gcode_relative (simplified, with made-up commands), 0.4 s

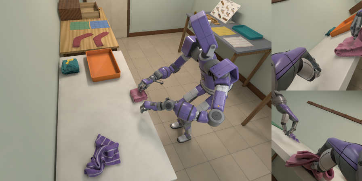R 570 -74 39, 66 28 -70, 65 27 71, 3, tips 18 34 125, 22 53 126, 3 51 126, -12 44 120. L 618 137 53, 36 -21 -91, -79 46 -42, 0, tips 13 -43 123, 21 -51 126, 3 -50 126, -13 -51 122. Base. Camera 940 838 1034, -23 -66 -71, -96 28 5

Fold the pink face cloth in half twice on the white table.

T1 G91 G1 X-6.5 Y-2.4 Z-12.4 A1.0 B-2.6 C-1.9 S0.0
